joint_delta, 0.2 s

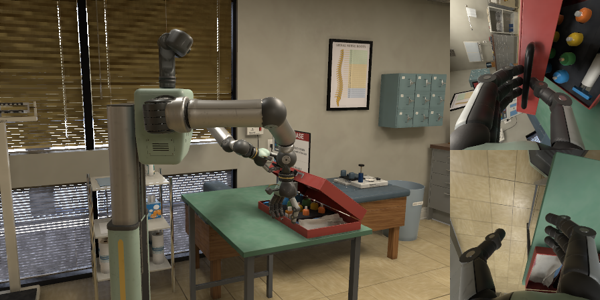R joints 94 9 -114 89 -67 4 44, 510 -15 145, 0 0 -100, -59 80 0, 69, tips 0 -44 145, 23 42 146, 0 43 146, -23 43 147. L joints 84 84 -127 131 31 -66 81, 533 439 261, 81 37 -45, -41 -18 -89, 7, tips 0 15 146, 23 -10 146, 0 -10 146, -23 -10 146. Torso joints 838. Base. Camera 309 -1429 631, -3 99 -15, 100 2 0

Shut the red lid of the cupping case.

R501501501501499500501501t500499500i500501500m500501500r500500500 L376443509488803521287493t500495498i500500500m500500500r500500500 T499 B500500500
